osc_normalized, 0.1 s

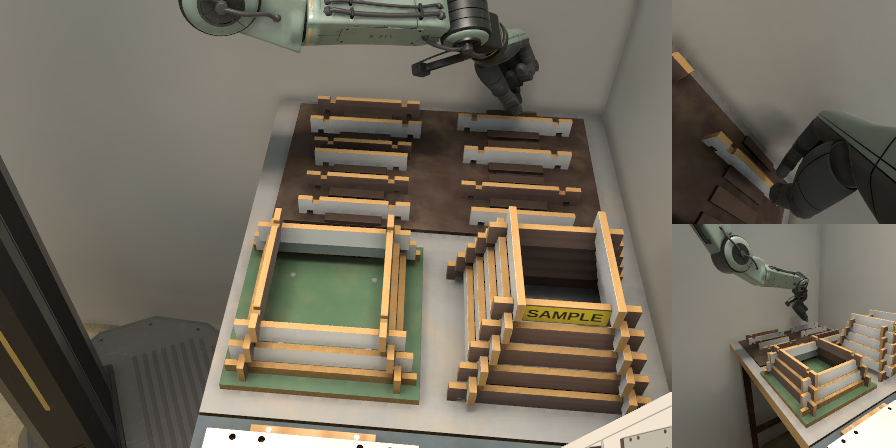R 767 -46 81, 40 -29 -87, 57 82 -1, 1, tips 19 42 148, 21 71 151, 8 53 90, -13 48 79. Base. Camera 160 -864 818, 22 65 -73, 94 -34 -2

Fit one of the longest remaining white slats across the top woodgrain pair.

[0.010, 0.008, -0.025, -0.009, -0.012, 0.000, 0.97, 0.000, 0.000, 0.000, 0.000, 0.000, 0.000, 0.000, 0.000, 0.000, 0.000, 0.000, 0.000, 0.000, 0.000, 0.000]
